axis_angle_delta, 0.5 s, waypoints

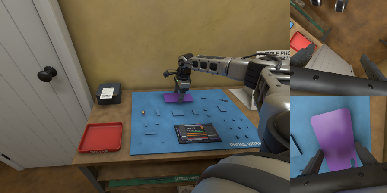R 448 -516 33, 1 0 -100, 85 -52 1, 75. L 300 150 305, 0 0 -100, 0 100 0, 110. Base. Head -35 39. Camera 110 -49 477, 63 -44 -64, -57 -82 0

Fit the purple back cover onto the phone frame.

right position: -0.7 0.3 1.4; gripper: 7.0
head: 0.1 0.0
